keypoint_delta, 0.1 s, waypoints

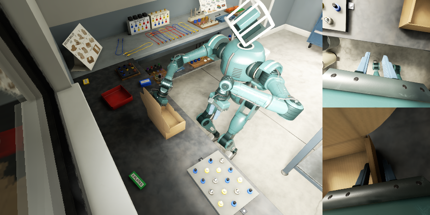R -98 905 845, -41 88 -25, -52 0 85, 34. L 240 779 676, -19 98 -10, -44 1 90, 34. Base. Camera 1831, -4 72 69, 100 6 0

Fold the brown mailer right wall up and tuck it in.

R520457514501500499501501499 L501500500498500500498500500 B500500500
